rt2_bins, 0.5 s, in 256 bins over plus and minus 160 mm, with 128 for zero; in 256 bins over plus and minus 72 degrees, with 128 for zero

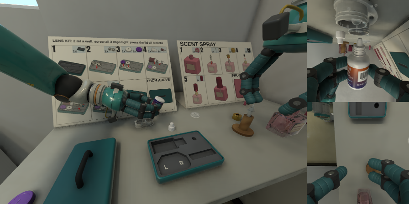R 313 -289 131, -1 0 -100, 100 6 -1, 32, tips 0 -25 145, 12 24 147, -12 24 147. L 467 -95 66, -13 -95 -27, 99 -14 0, 26, tips 0 22 145, 12 -21 146, -12 -21 146. Base. Head -14 26. Camera 194 -23 216, 87 -22 -44, -25 -97 0

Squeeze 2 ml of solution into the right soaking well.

0 128 128 128 128 128 128 190 128 128 128 128 128 128 128 128 128 128 128 128 128 128 128 232 128 128 128 128 128 128 128 128 128 128 128 128 128 128
